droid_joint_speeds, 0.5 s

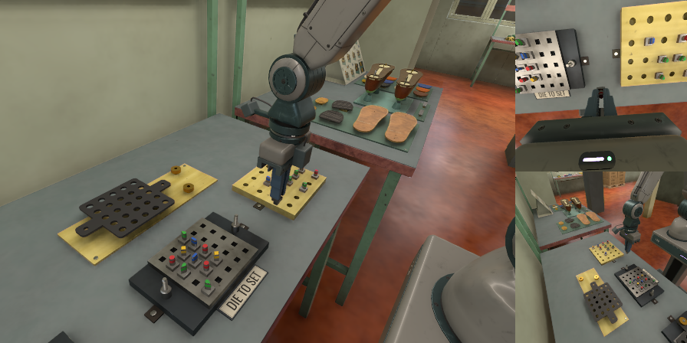R joints 16 21 11 130 -8 30 -4, 432 -41 107, 0 0 -100, 10 -100 0, 8. Torso joints 544. Base. Camera 208 360 448, 48 -69 -55, -78 -62 9

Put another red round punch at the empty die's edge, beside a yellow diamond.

[-0.58, 0.00, 0.03, 0.03, -0.03, -0.02, 0.63, 1.00, 0.000, 0.000, 0.000, 0.000]
